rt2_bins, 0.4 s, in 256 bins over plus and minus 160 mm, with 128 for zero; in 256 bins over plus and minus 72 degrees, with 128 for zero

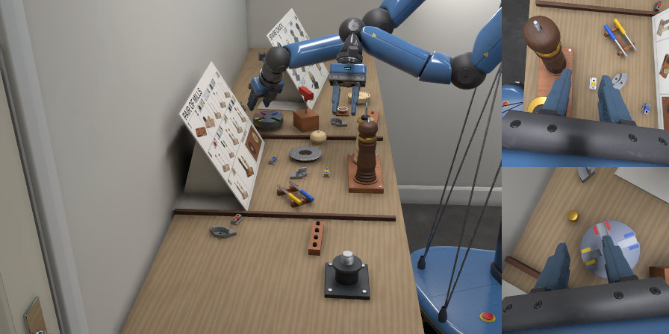R 688 -343 907, 13 -58 -80, -97 -22 1, 46. L 552 34 1005, 31 54 -79, 87 -50 0, 38. Base. Camera 1161 1468 1614, -21 -87 -45, -97 25 -4

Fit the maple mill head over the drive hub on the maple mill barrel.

0 150 83 115 118 125 174 131 148 100 108 120 132 174 56 128 128 128
